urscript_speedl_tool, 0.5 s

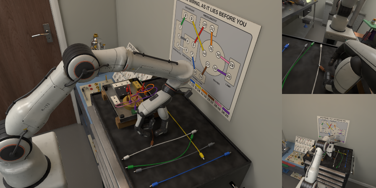R 49 717 656, 4 94 -34, -98 -4 -20, 7, tips 24 46 155, 25 88 157, 9 62 105, -14 57 93, -30 56 85. Base. Camera 740, 0 60 80, 100 0 0

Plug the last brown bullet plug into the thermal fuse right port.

speedl(in_tool([0.024, 0.010, 0.055, -0.01, 0.01, 0.03]), a=5)
rq_move(241)
set_thumb([0.000, 0.000, 0.000])
set_index([0.000, 0.000, 0.000])
set_middle([0.000, 0.000, 0.000])
set_ring([0.000, 0.000, 0.000])
set_little([0.000, 0.000, 0.000])
set_base([0.000, 0.000, 0.000])
